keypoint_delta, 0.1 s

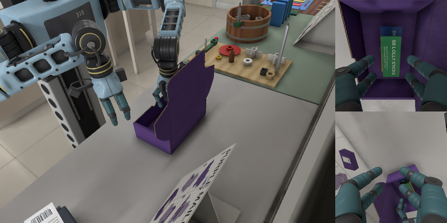R -175 459 506, 9 99 -5, -46 9 88, 30, tips 19 -23 131, 19 23 131, -19 23 131, -19 -23 131. L -33 579 668, 0 100 0, 81 0 -59, 56, tips 19 36 131, 19 -36 131, -19 -36 131, -19 36 131. Base. Camera 1486, -6 67 74, 100 8 0

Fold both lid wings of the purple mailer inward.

R548499503521493491498502486t500500501i500500500m500500500r500500500 L525462541492496507528502480t500488500i500512500m500512500r500488500
